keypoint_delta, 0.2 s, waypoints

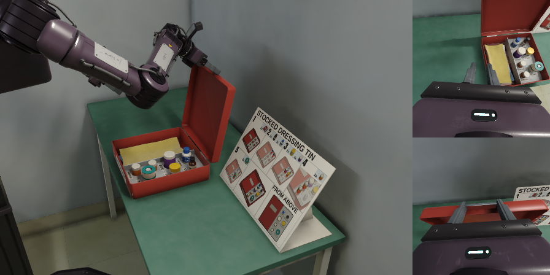R 22 489 1334, 70 64 30, 40 -1 -92, 70. L -350 605 1404, 69 71 12, 18 0 -98, 24. Base. Camera 868, 0 51 86, 100 0 0

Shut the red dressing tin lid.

R488495494501503491493504509 L500500500 B500500500
